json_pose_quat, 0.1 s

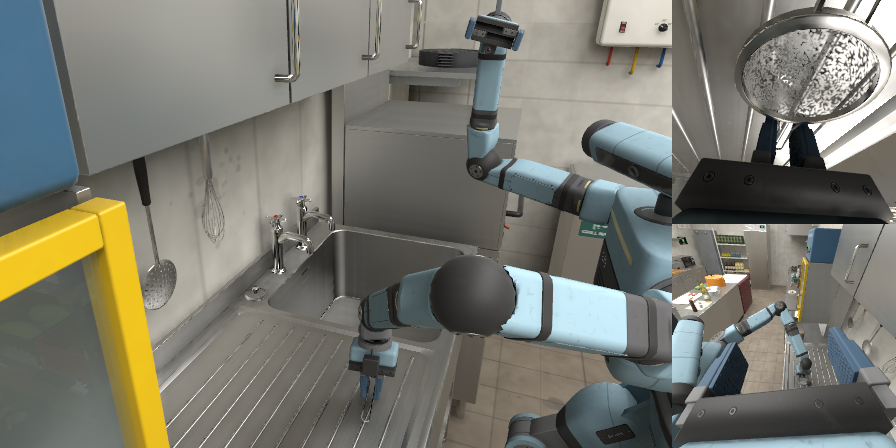R 440 -144 706, -6 100 -7, 97 7 21, 94. L 567 276 23, -2 19 -98, -99 -13 0, 17. Camera 355 1044 747, 33 -86 -40, -93 -36 0
{"right": {"position": [0.440, -0.144, 0.706], "rotation": [0.442, -0.441, -0.583, -0.519], "gripper": 0.094}, "left": {"position": [0.567, 0.276, 0.023], "rotation": [0.063, -0.749, 0.656, 0.072], "gripper": 0.017}}

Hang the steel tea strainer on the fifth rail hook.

{"left": {"position": [0.565, 0.279, 0.047], "rotation": [0.061, -0.752, 0.653, 0.068], "gripper": 0.000}}
